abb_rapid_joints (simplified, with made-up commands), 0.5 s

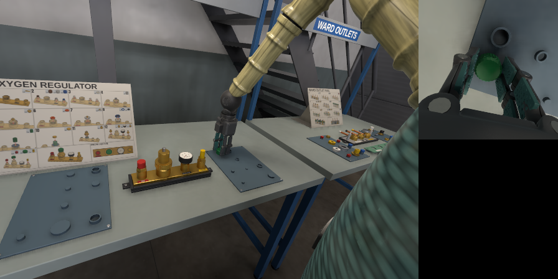R joints 132 17 4 107 -31 -28 112, 710 -309 911, 0 0 -100, -100 8 0, 39. Torso joints 699. Camera 181 255 1334, 66 -60 -45, -61 -78 14
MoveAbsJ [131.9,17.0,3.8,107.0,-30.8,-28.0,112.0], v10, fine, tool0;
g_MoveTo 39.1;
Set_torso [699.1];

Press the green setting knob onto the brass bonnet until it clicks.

MoveAbsJ [135.0,16.6,4.5,107.9,-30.0,-30.4,110.7], v50, fine, tool0;
g_MoveTo 27.5;
